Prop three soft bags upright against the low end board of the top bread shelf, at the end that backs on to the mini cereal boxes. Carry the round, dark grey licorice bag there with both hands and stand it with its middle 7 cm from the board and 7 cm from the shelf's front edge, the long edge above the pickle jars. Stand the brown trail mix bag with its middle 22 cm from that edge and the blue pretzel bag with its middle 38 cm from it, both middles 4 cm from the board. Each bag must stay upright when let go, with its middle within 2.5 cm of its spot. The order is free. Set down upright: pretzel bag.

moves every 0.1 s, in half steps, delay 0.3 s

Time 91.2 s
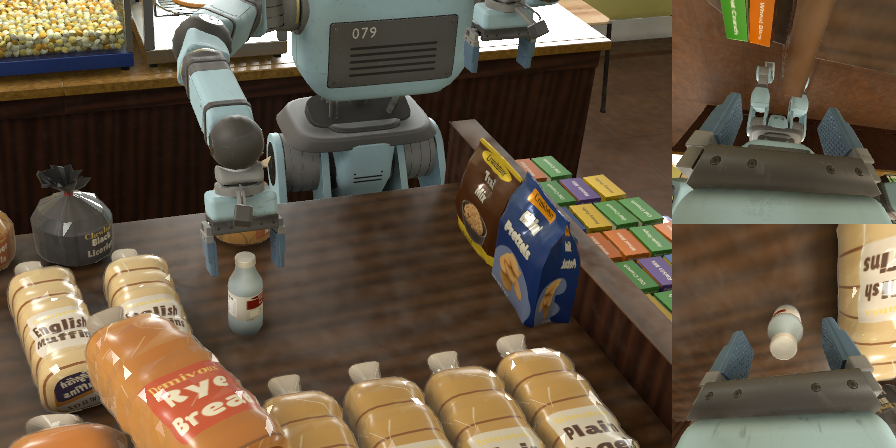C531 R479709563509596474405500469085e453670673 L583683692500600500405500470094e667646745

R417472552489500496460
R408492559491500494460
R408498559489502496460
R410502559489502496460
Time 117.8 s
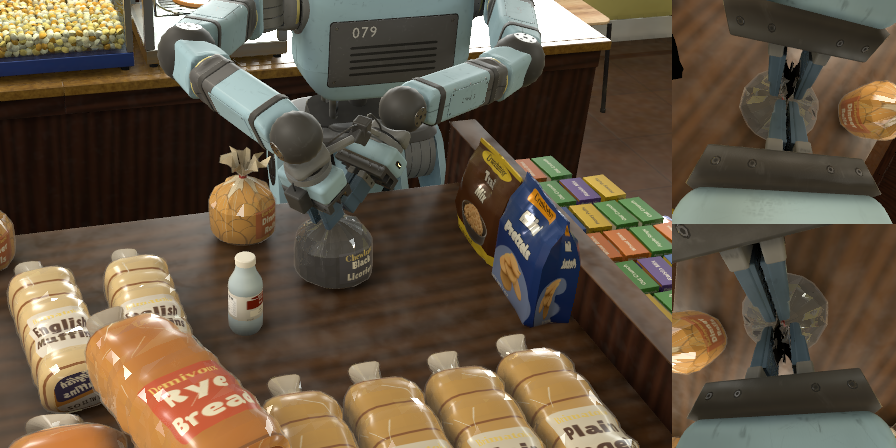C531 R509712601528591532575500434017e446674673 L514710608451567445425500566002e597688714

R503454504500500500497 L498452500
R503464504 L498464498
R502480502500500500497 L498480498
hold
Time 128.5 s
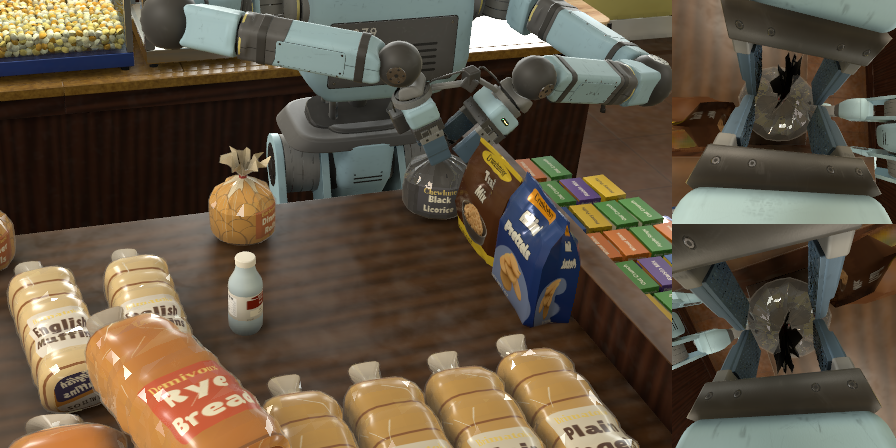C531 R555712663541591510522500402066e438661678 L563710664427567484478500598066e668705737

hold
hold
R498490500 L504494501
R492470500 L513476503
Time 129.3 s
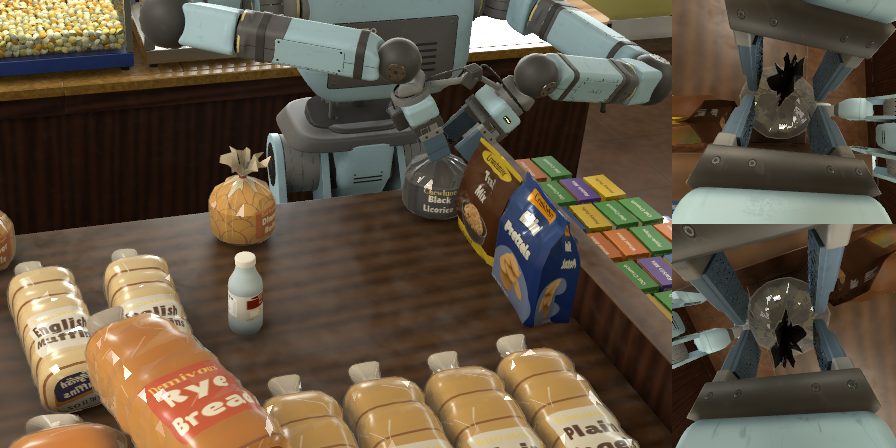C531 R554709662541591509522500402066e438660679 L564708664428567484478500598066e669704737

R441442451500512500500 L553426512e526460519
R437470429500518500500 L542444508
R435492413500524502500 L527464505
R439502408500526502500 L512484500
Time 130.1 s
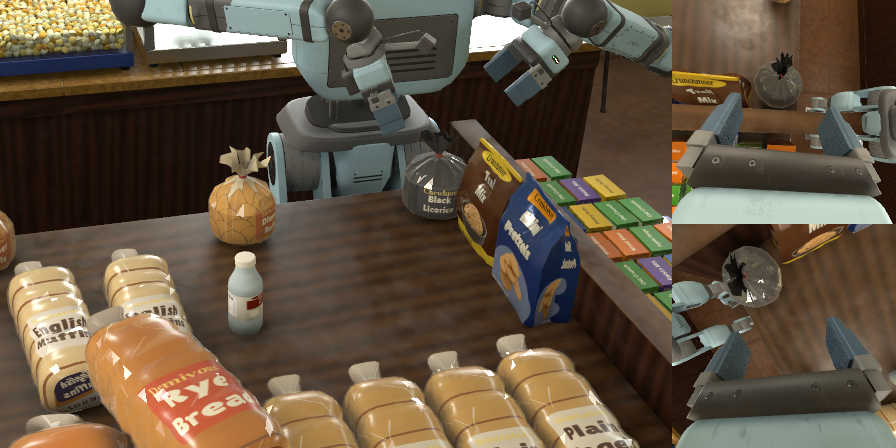C531 R532687641542591502503500400094e424655685 L581682669428567484478500598094e677692743

R441506410500526500500
R441506408500526500500
R441506408498526502500 L500500500
R441506408498526502500
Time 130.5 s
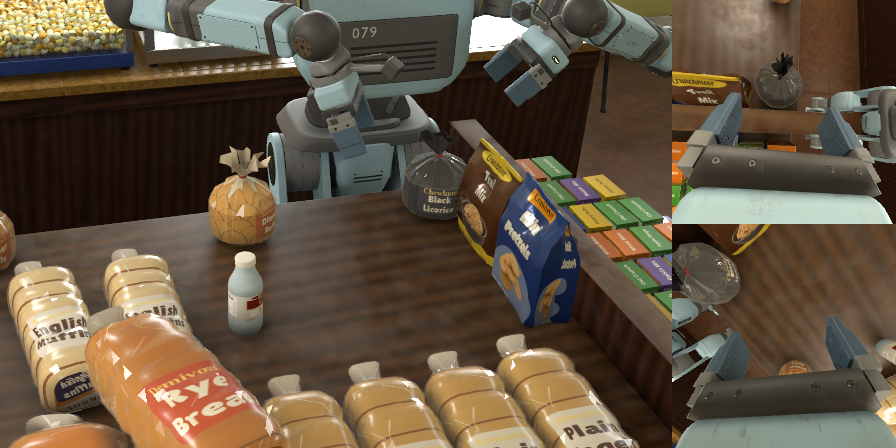C531 R518689621541591493483500401094e422657686 L581682668428567484478500598094e677692743

R441506410500526500500
R441506410500528500500
R443506408498528502500e541502481
R443506408498526502500e551504479
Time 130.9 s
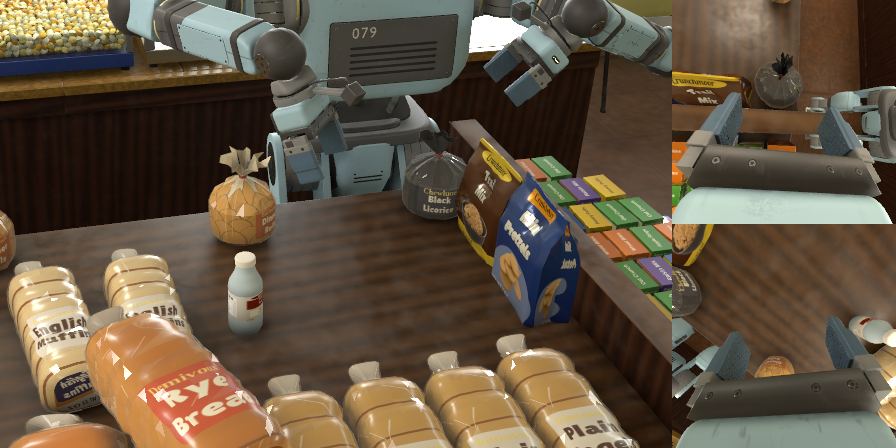C531 R505690600539591486464500407094e424659684 L581682668428567484478500598094e677692743

R443508410498526500500e558514476
R443518411498526500500e572522471
R452528424500520502500
R472538453500512502500
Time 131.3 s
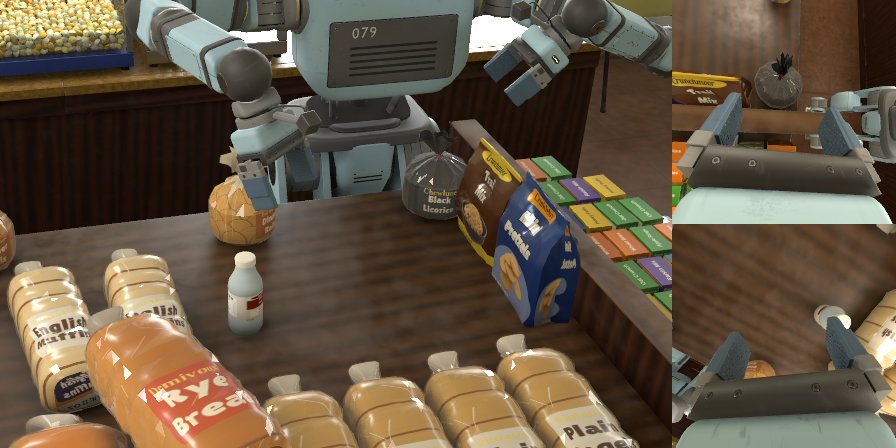C531 R491691580534591478446501416094e433661680 L581682668428567484478500598094e677692743

R489538478498506500500
R496520493
R500504500498502500500
hold
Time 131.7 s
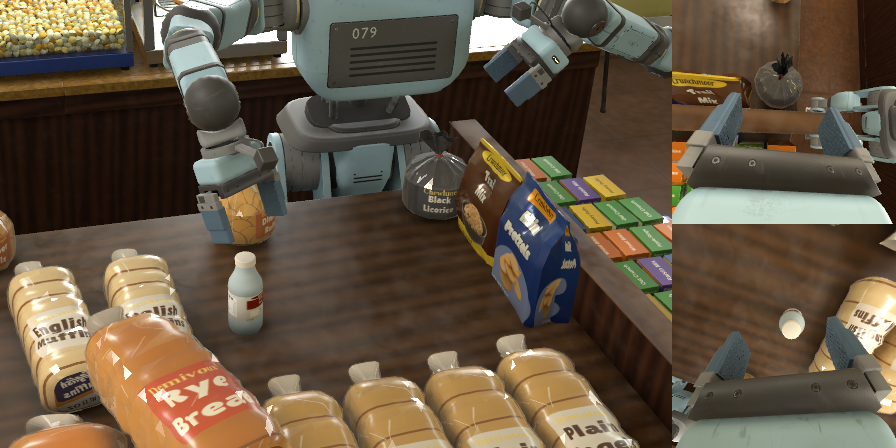C531 R481697564530592474434501425094e448667674 L581682668428567484478500598094e677692743

hold
hold
R500516498
R500534498
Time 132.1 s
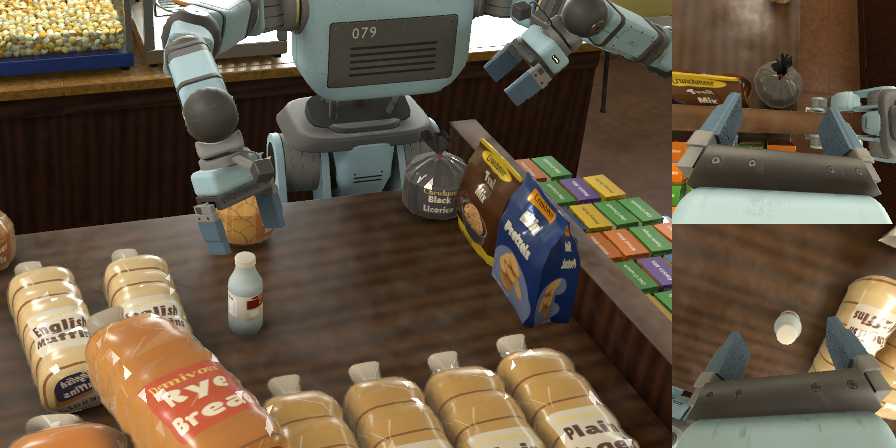C531 R480700564530591472432500426094e448668674 L581682669428567484478500598094e677692743

R500552498
R500564498
R500566498
R500556498500500500497
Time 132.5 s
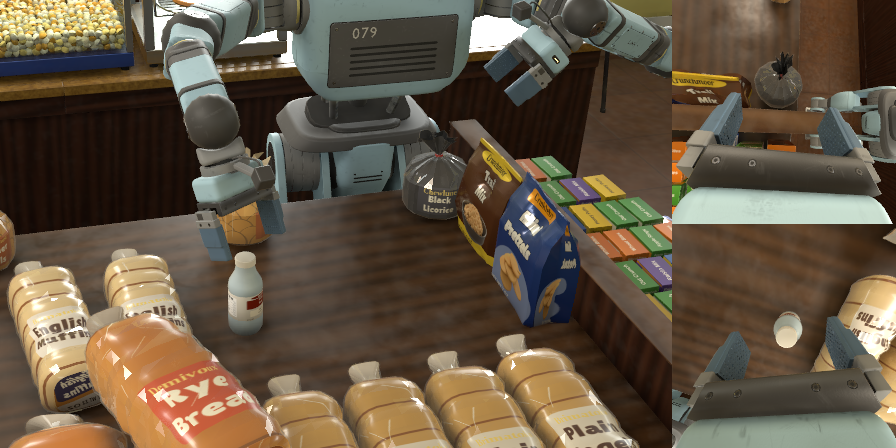C531 R481703563530591472432500426094e447670674 L581682669428567484478500598094e677692743

R500542500
R500528500
R500516500500500500497
hold
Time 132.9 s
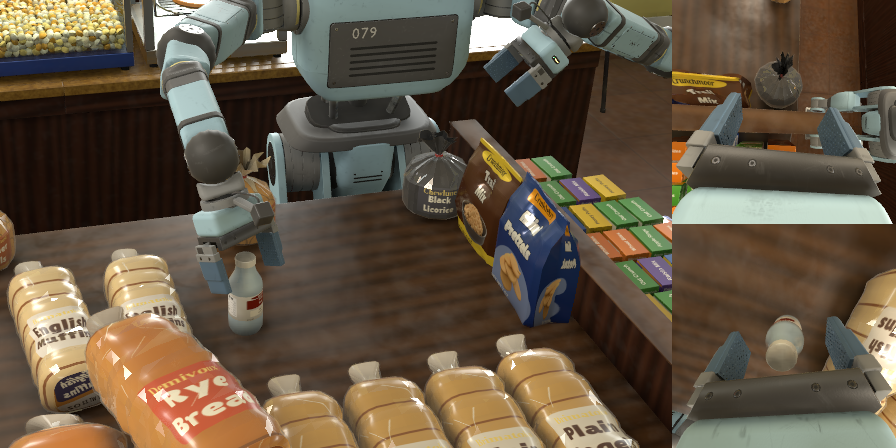C531 R480717563530591472432500426094e445676673 L581682668428567484478500598094e677692743

R500500500500500500497
hold
R500498500500500500497
hold
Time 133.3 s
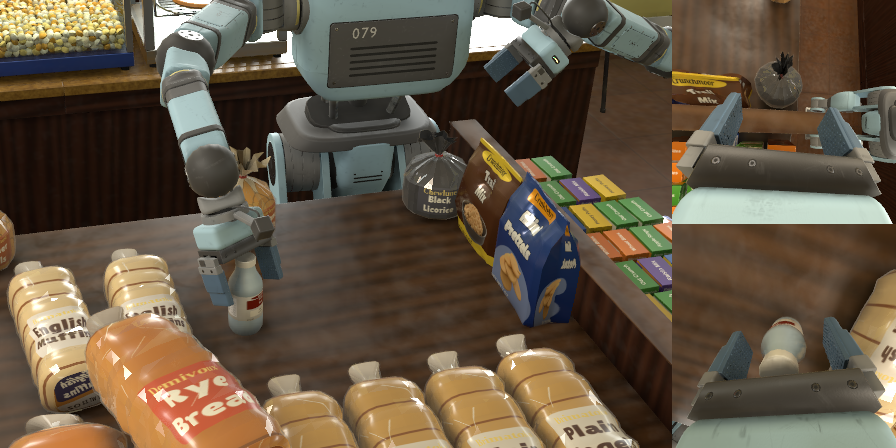C531 R480721563530591473432500426088e445678673 L581682668428567484478500598094e677692743

R500500500500500500497
hold
R500500500500500500497
hold
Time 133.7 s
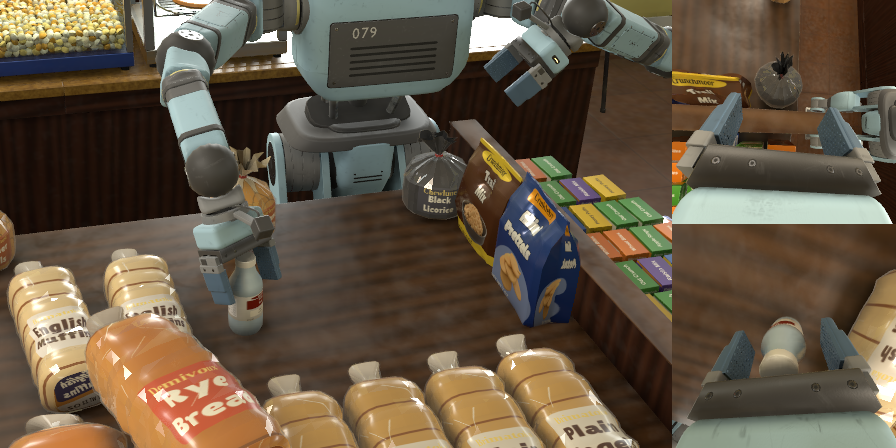C531 R480721563530591473432500426082e445678673 L581682668428567484478500598094e677692743

R500500500500500500497
hold
R500500500500500500497
hold
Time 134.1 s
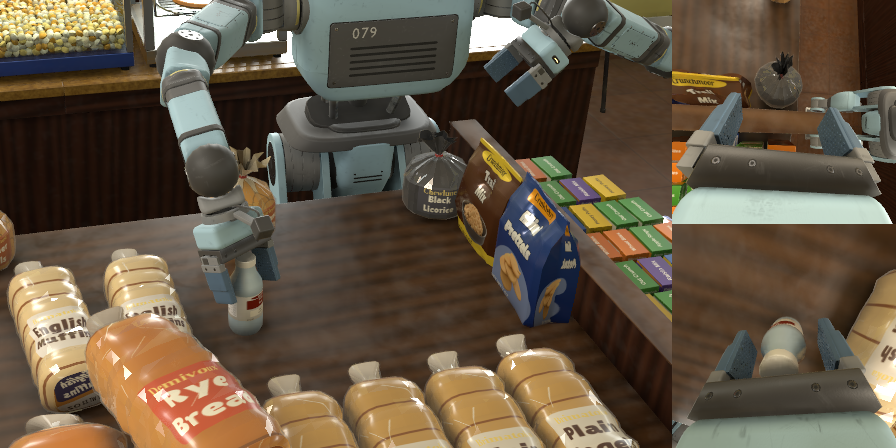C531 R480721563530591473432500426076e445678673 L581682668428567484478500598094e677692743

R500500500500500500497
hold
R500500500500500500497
hold
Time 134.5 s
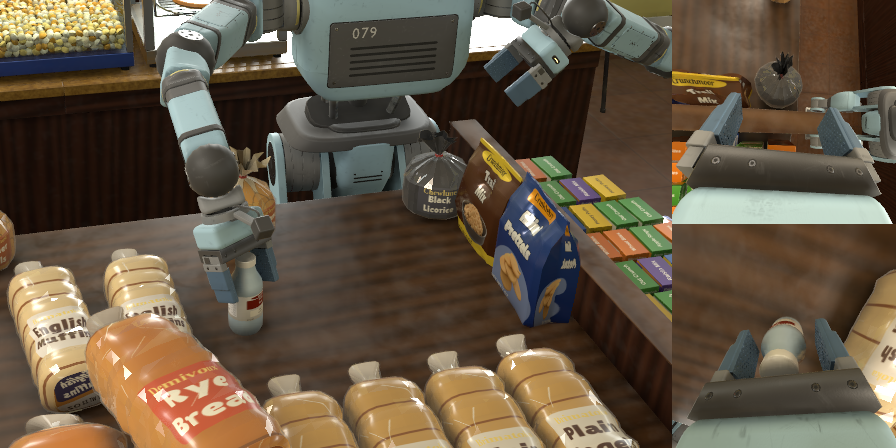C531 R480721563530591473432500426070e445678673 L581682668428567484478500598094e677692743

R500500500500500500497
hold
R500500500500500500497
hold
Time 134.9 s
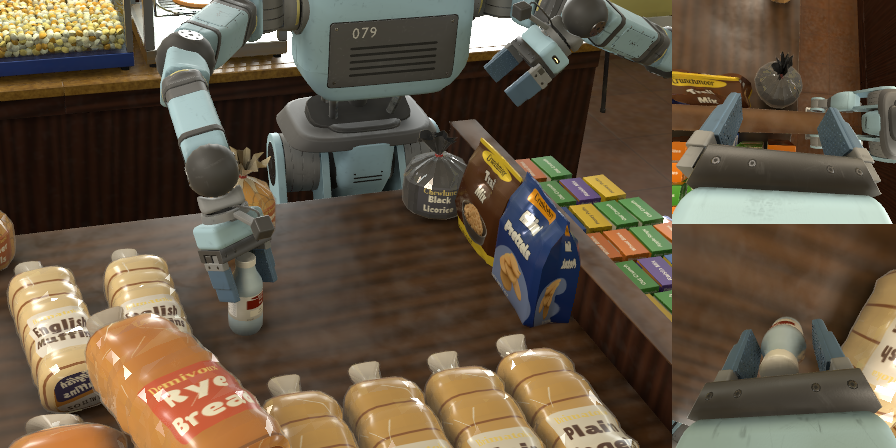C531 R480721563530591473432500426064e445678673 L581682668428567484478500598094e677692743

R500500500500500500497
hold
R500500500500500500497
hold
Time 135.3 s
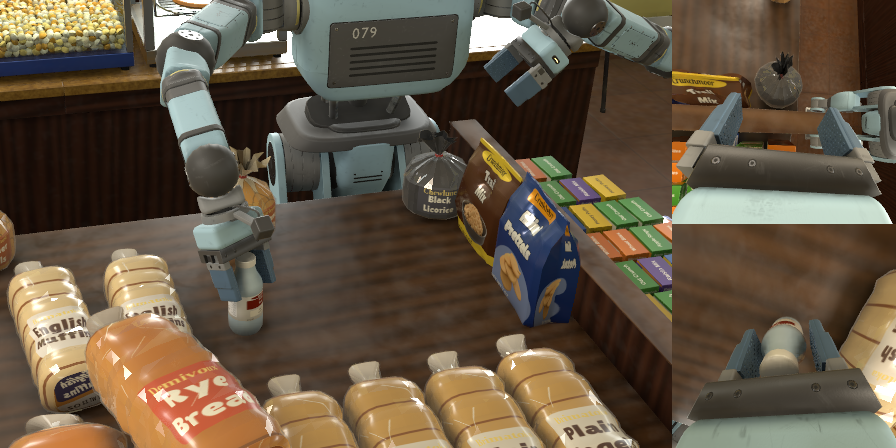C531 R480721563530591473432500426058e445678673 L581682668428567484478500598094e677692743

R500500500500500500497
hold
R500500500500500500497
hold
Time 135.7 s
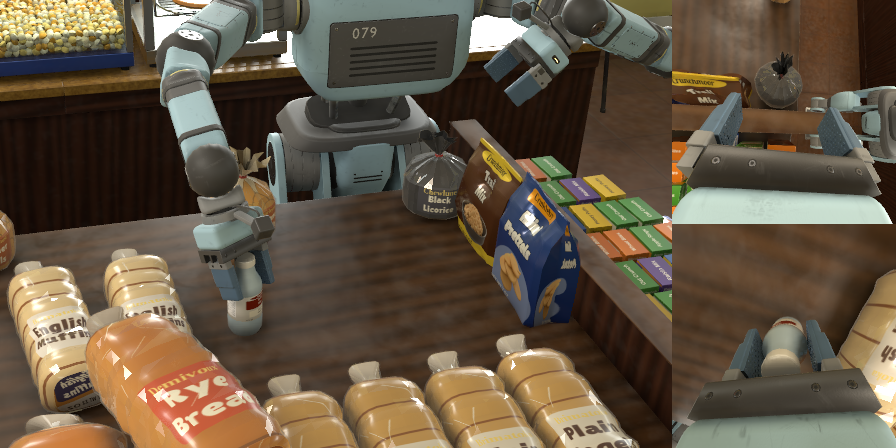C531 R480721563530591473432500426051e445678673 L581682668428567484478500598094e677692743

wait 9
R500490500
R500480500
R500474500
R500474502
R500484502
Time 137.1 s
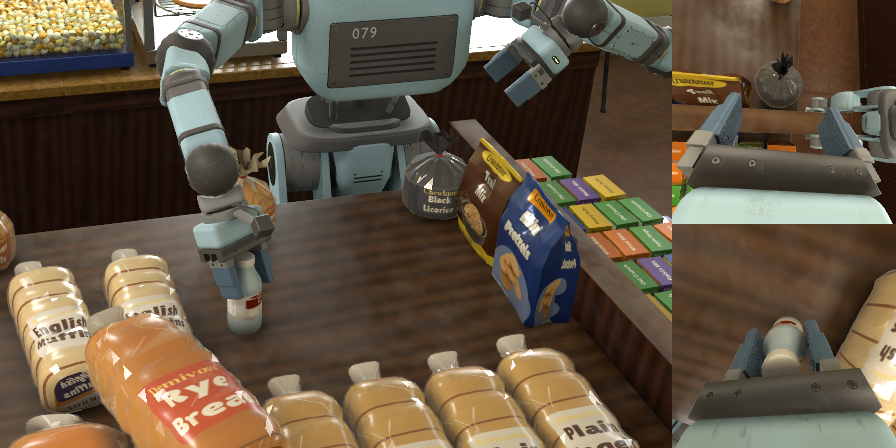C531 R480720563530591473432500426050e445678673 L581682668428567484478500598094e677692743

R500494500
hold
hold
R489498516
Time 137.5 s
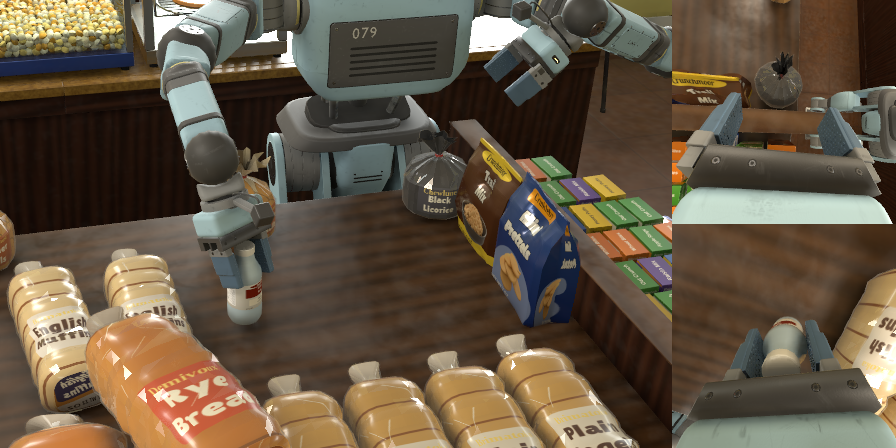C531 R480716563530591473432500426050e445676673 L581682668428567484478500598094e677692743

R477496535
R459496557e397476535
R450498573e383476548
R445498581e385484556
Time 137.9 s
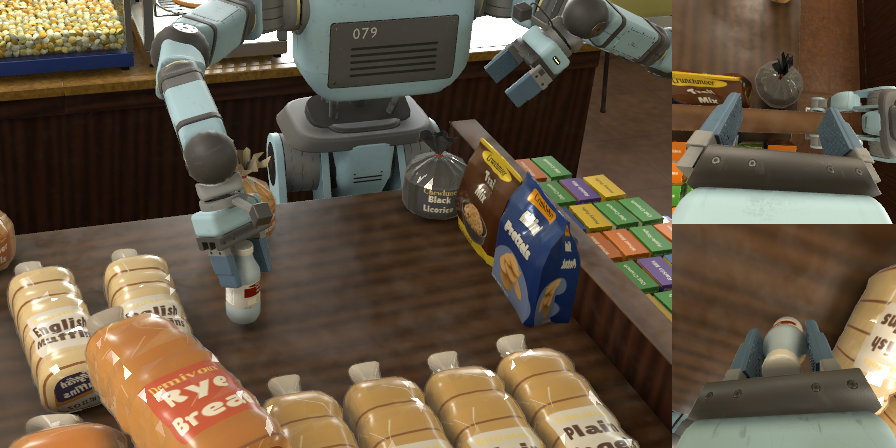C531 R479716565530592473432500426050e442675674 L582682668427567484478500598094e677692743

R445498582e394490560
R445498582e402496563
R443498583e409502565
R443498583e416506568
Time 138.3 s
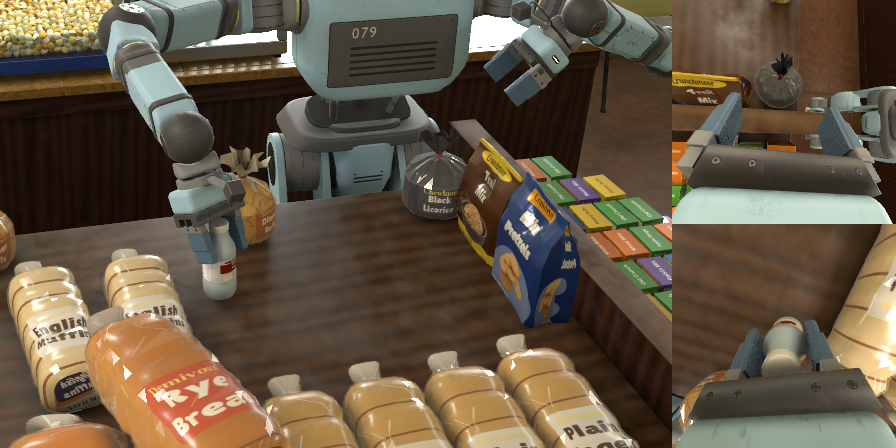C531 R468716581530591472432500426050e419671684 L581682668428567484478500598094e677692743

R443498583e422512569
R443498583e428514570
R446500578e436518568
R458508564e450522557
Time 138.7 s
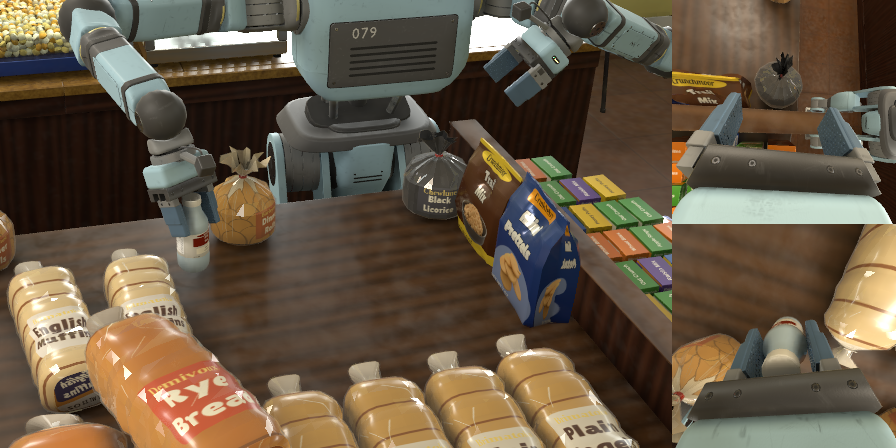C531 R456716599530591472432500426050e398671699 L581682668427567484478500598094e677692743

R468518545e466516544
R482522524
R493518507
R500512502
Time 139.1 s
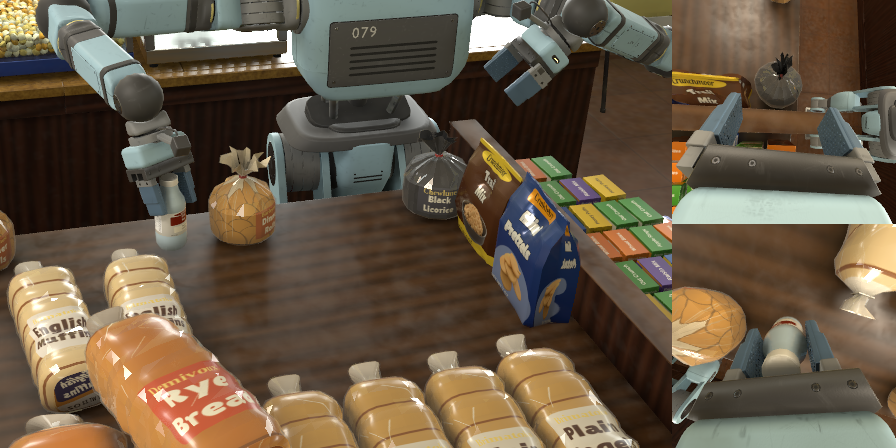C531 R446718614530591472432500426050e384675713 L581682669428567484478500598094e677692743

hold
hold
R500500500
R500502498500500500535
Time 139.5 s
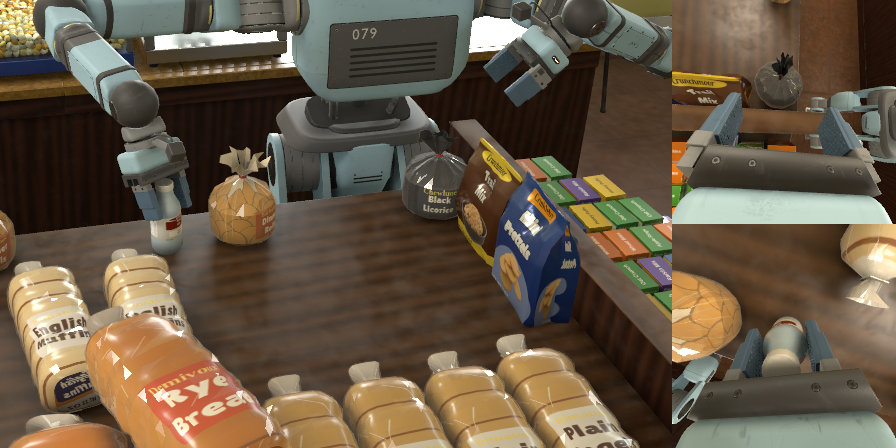C531 R444721616530591472432500426050e382676717 L581682668427567484478500598094e677692743

hold
R500500500
hold
hold
hold
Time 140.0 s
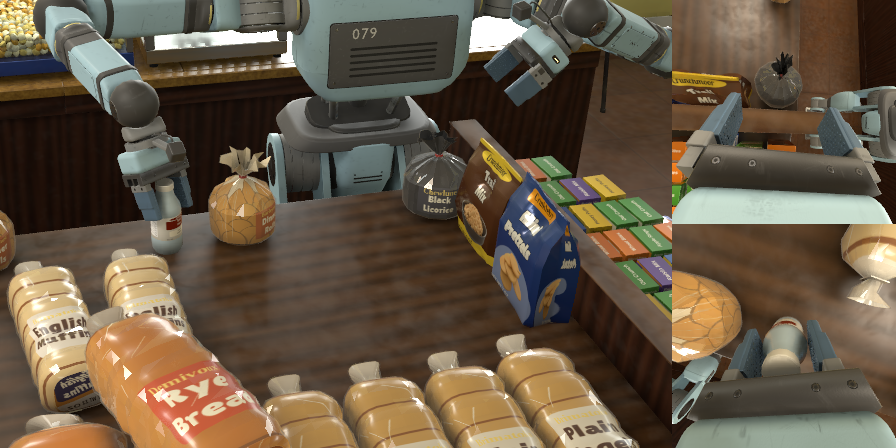C531 R444721616530591472432500426064e382676716 L581682669428567484478500598094e677692743

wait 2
R500482500
R500460500
R500436500
R500418502
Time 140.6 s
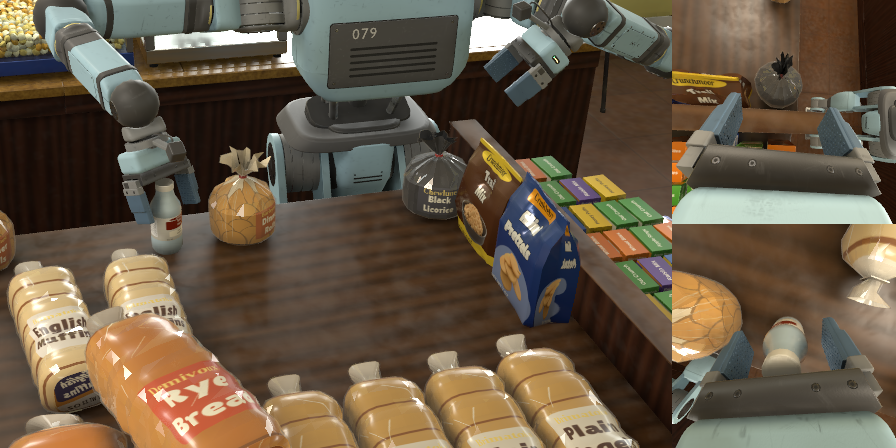C531 R444721616530591473432500426085e382676716 L581682668428567484478500598094e677692743

R498410509
R493412518
R489416529e491486516
R487424537e489486518
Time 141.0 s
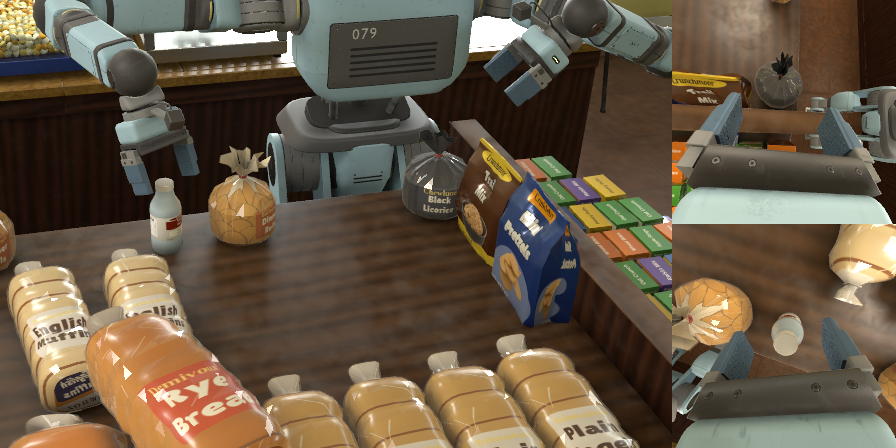C531 R444705617530591472432500426085e382674716 L581682668427567484478500598094e677692743

R489442535
R493460526
R496480511
hold
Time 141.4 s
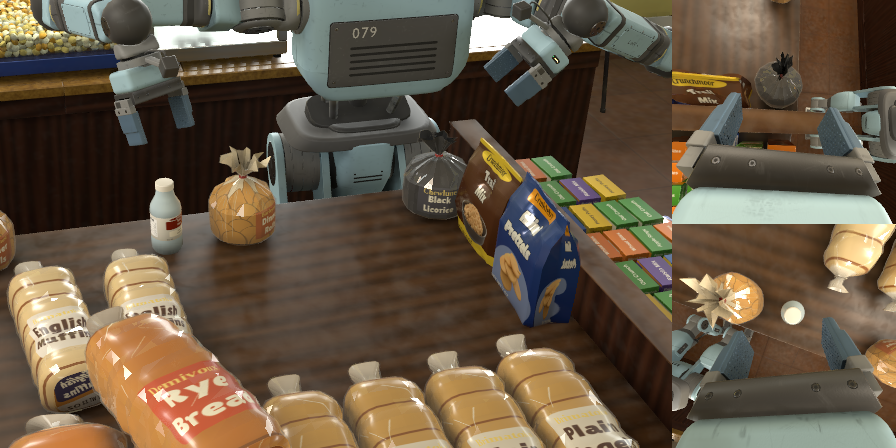C531 R442687623530591472432500426085e380671720 L581682669428567484478500598094e677692743

hold
hold
hold
hold
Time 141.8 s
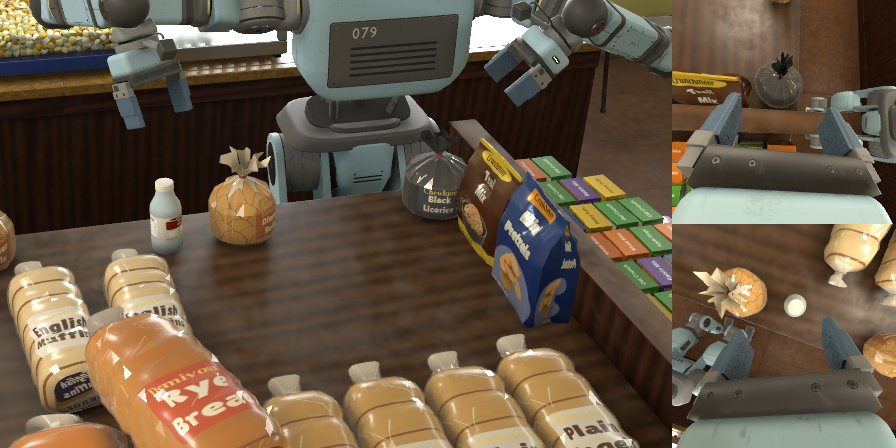C531 R441684626530591472432500426085e379671721 L581682668428567484478500598094e677692743

hold
hold
hold
hold
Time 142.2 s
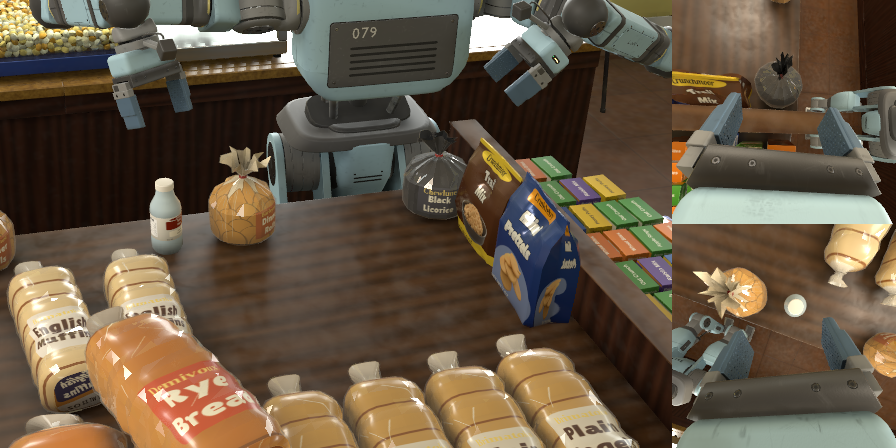C531 R441684626530591472432500426085e379671721 L581682668428567484478500598094e677692743

hold
hold
hold
hold
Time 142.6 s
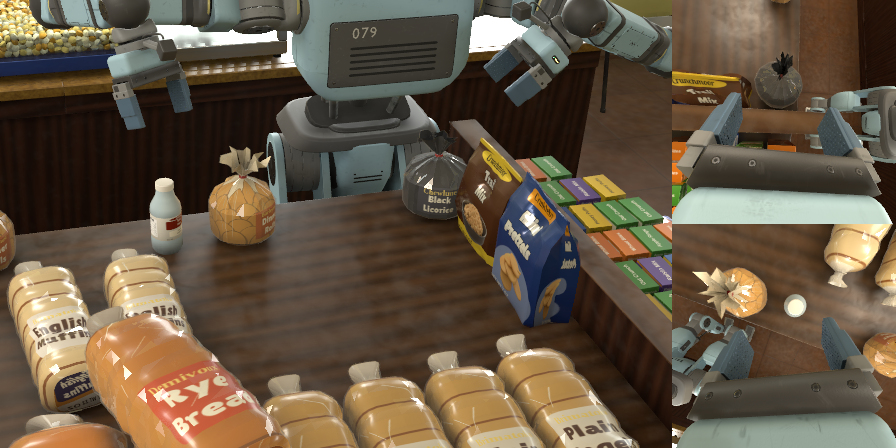C531 R441684626530591472432500426085e379671721 L581682668428567484478500598094e677692743

done
